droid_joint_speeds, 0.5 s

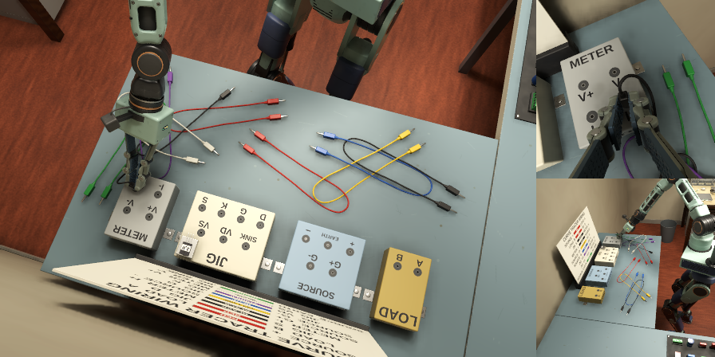R joints 37 52 33 106 29 -11 -63, 675 -61 877, 64 11 -77, 17 -99 0, 11. Torso joints 389. Base. Camera 729 342 1772, -23 -18 -95, -58 81 -1

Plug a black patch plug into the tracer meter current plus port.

[-0.01, 0.00, -0.01, 0.00, 0.00, 0.00, 0.00, 0.81, 0.001, 0.000, 0.000, 0.000]
